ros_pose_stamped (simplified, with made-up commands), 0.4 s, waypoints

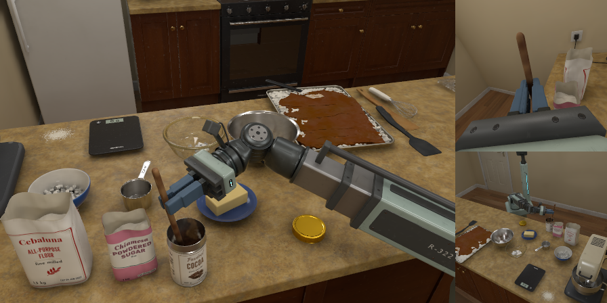R 691 276 221, 32 93 -18, 95 -33 0, 11. Camera 356 668 682, 40 -72 -57, -87 -49 1
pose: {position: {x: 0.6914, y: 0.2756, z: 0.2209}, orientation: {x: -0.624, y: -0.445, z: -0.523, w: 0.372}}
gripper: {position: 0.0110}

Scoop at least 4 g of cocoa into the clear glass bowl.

pose: {position: {x: 0.6978, y: 0.2940, z: 0.2100}, orientation: {x: -0.679, y: -0.484, z: -0.449, w: 0.320}}
gripper: {position: 0.0000}
